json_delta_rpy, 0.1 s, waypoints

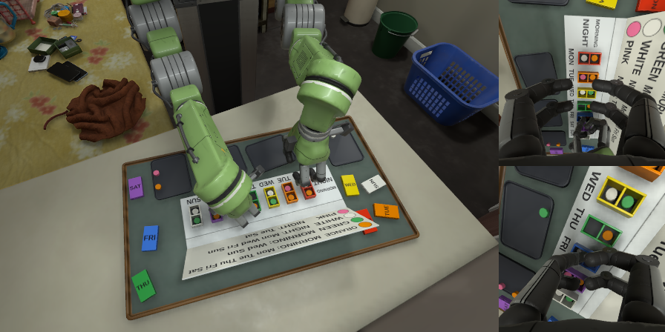R 562 -83 41, -26 9 -96, 85 49 -18, 0, tips 0 3 146, 18 11 108, -18 11 109, -18 -11 109. L 548 81 126, -1 0 -100, 100 4 -1, 25, tips 18 21 130, 18 -20 131, -18 -20 131, -18 20 130. Base. Camera 810 -107 666, -48 12 -87, 23 97 0

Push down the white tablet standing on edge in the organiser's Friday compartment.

{"right": {"position": {"x": -1.8, "y": -1.5, "z": -5.7}, "rotation": {"roll": -0.2, "pitch": 0.4, "yaw": 0.1}, "thumb": {"thumb_x": -0.9, "thumb_y": -8.9, "thumb_z": 3.8}, "index": {"index_x": 0.0, "index_y": 1.3, "index_z": 0.7}, "middle": {"middle_x": 0.0, "middle_y": 0.1, "middle_z": 0.0}, "ring": {"ring_x": 0.0, "ring_y": -0.1, "ring_z": -0.4}}, "left": {"position": {"x": 0.5, "y": -0.6, "z": -0.4}, "rotation": {"roll": -0.5, "pitch": 0.1, "yaw": 0.0}, "thumb": {"thumb_x": 0.0, "thumb_y": 0.3, "thumb_z": -0.1}, "index": {"index_x": 0.0, "index_y": 0.4, "index_z": -0.1}, "middle": {"middle_x": 0.0, "middle_y": -0.1, "middle_z": -0.1}, "ring": {"ring_x": 0.0, "ring_y": -0.4, "ring_z": -0.1}}}
